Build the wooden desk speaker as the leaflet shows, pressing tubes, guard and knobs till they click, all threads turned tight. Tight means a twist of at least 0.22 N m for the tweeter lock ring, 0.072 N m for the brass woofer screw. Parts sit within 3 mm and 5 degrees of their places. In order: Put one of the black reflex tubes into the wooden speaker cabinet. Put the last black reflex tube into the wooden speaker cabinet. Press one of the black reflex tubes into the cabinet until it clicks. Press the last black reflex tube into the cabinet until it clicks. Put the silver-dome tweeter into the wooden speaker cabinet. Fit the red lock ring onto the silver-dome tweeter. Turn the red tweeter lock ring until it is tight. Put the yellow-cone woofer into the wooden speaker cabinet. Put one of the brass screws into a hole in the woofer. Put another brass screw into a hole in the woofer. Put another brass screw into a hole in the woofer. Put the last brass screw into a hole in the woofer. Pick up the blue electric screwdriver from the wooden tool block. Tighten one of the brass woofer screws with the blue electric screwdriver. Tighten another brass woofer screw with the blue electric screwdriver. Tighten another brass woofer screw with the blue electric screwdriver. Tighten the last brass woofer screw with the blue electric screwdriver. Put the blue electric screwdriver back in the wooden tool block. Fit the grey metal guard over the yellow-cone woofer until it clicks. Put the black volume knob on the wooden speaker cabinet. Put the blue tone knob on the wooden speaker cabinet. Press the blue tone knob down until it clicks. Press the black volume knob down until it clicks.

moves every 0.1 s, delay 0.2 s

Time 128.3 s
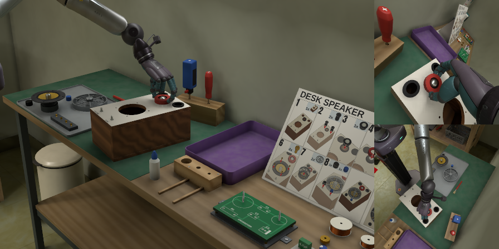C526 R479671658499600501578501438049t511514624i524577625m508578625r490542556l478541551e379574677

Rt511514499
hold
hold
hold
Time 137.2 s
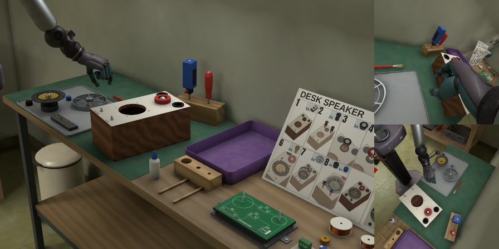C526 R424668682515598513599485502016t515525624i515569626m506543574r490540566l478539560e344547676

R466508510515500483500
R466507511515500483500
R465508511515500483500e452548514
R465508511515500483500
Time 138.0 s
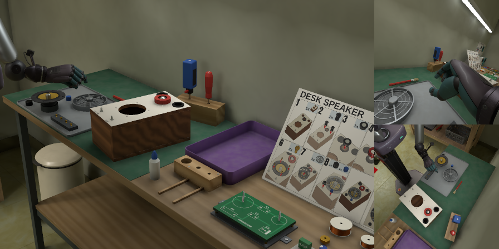C526 R399673693553570547583445488017t515524624i515569626m506543574r490540566l478539560e315574687

R464507514505498512500
R467506514501498518500
R469504514499497522500
R470504513498497523500e509459488
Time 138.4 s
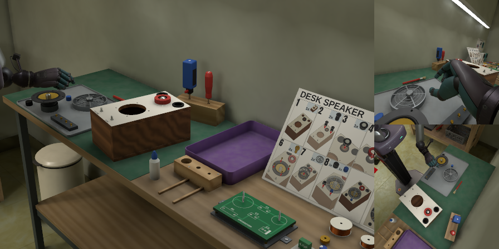C526 R388676697553565554583447483017t515524624i515569626m506543574r490540566l478539560e307579686

R471505513498497523500
R471505513499497522500
R472505513499497521500
R474505512499497520500
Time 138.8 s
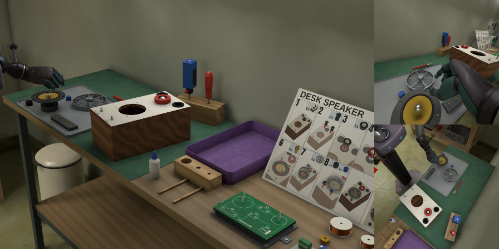C526 R375678703529578555596474487017t515524624i515569626m506543574r490540566l478539560e310564683

R479504509499498517500
R485502506499498512500
R491500503499499507500
hold
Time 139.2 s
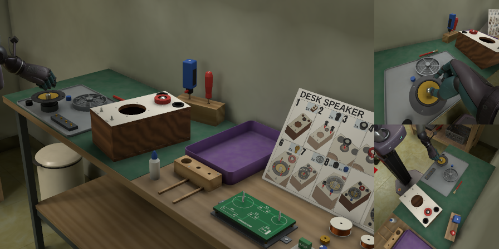C526 R365681707509584554599496490017t515524624i515569626m506543574r490540566l478539560e316555680

hold
hold
hold
hold
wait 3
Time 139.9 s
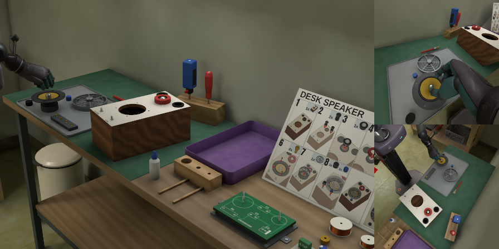C526 R363681708505584553600500491017t515524624i515569626m506543574r490540566l478539560e318552679

R501501498
R501501497
hold
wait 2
R501509501
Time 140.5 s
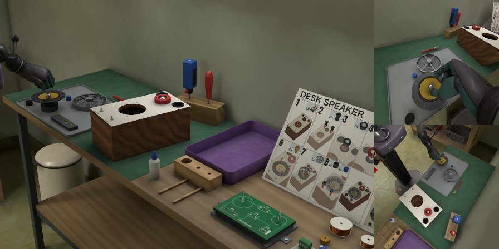C526 R364681708505584553600500491017t515524624i515569626m506543574r490540566l478539560e318553679

R501518503
R501525505
R501524505
R501521505
R501517504
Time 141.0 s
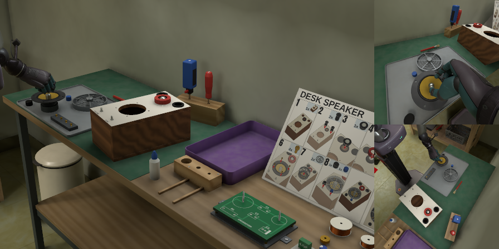C526 R364686709505584553600500491017t515524624i515569626m506543574r490540566l478539560e319558682

R500510501
hold
R500500499
hold
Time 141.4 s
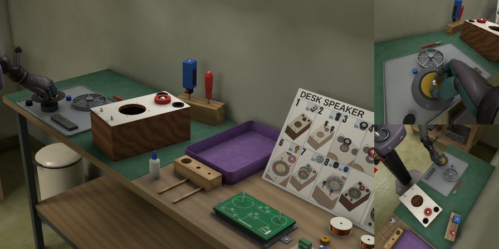C526 R364693711505584553600500491017t515524624i515569626m506543574r490540566l478539560e319565685

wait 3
Rt500505500i500494500
hold
Rt500505500i500494500
Rt500499500i500494500
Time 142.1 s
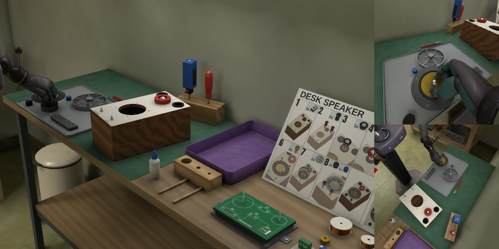C526 R364693711505584553600500491013t515526624i515567626m506543574r490540566l478539560e319565685

Rt500499500i500494500
Rt500504499i500495499
Rt501513497i502488496m500500498r500500498l500500498
Rt502521494i504481492m500500497r500500497l501500497
R499494498t502522493i504479491
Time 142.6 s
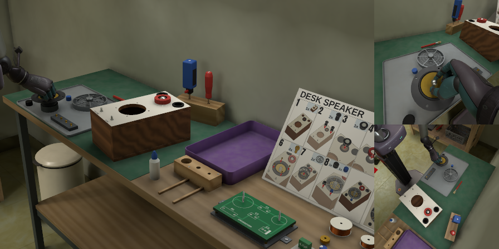C526 R364693711505584553600500491010t515527624i515561626m506543574r490540566l478539560e319565685

R500483498501501500500t502523493i503478491m500500497r500500497l501501497
R506472493501505500500m500500497r500500497e498473488
R516464485501512500500t505523493i504479492m500500497l500500498e500467484
R526463476500518500500m500500497r500500497l500500498e504467483
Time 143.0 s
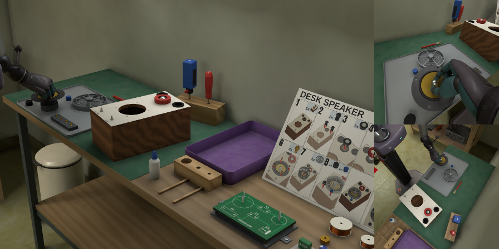C526 R364690711506584554600500490008t513529624i515560625m506543571r490540562l479540556e319563685

R534467470500521500500e511471485
R539472466500523500500t504522493m500500497r500501497l500501498e516476487
R541476465500523500500e519481489
R542477464500524500500t505521493i503478491m500500497r500501498l500501498
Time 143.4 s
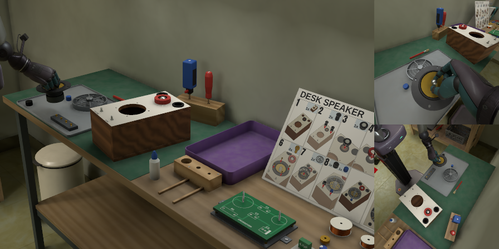C526 R374679703517584551595500470007t514530624i517561626m506544567r490540559l479540554e321552679

R542478464500524500500
R542478464500524500500
R542478464500523500500m500501498r499501499l500501499
R542478465500523500500
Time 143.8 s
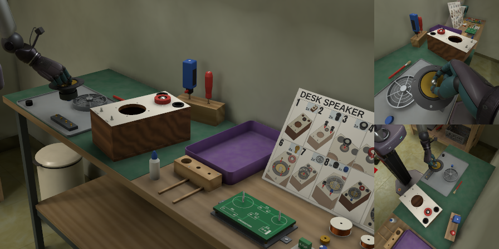C526 R389671691530584545582500443007t514530624i519561626m506544564r490541557l478541552e328545675

R542478465500523500500
R542478465500523500500t507522493r500501499
R542478465500523500500
R542478465500524499500
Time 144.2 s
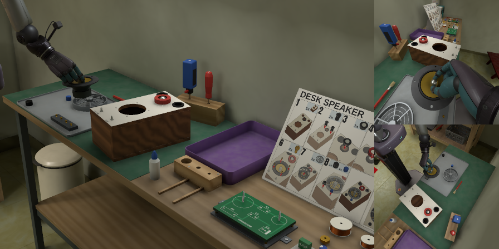C526 R403665680540584536566500425007t514530624i519561626m506545563r490542556l478542551e339539671

R542478466500524499500e529492484
R542479465500523500500e529494484
R542478466500523500500
R543479465500523500500
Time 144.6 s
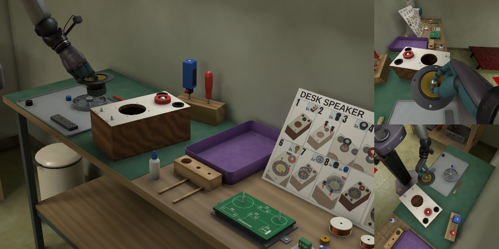C526 R420657667550584521539500408007t515530624i519561626m506545563r490543556l478542551e351535664

R543480465500523500500t507522492
R544484465500523500500
R545489465500523500500
R542500467500523499500
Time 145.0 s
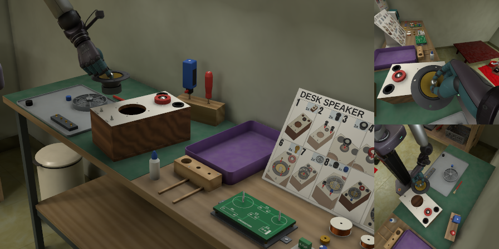C526 R434651656553584508515500401007t515530624i519561626m506545563r490543556l478542551e362533659

R535514472500522499500e537529505
R525524480500518499500e532533510
R514527489500513500500
R505521495500507500500
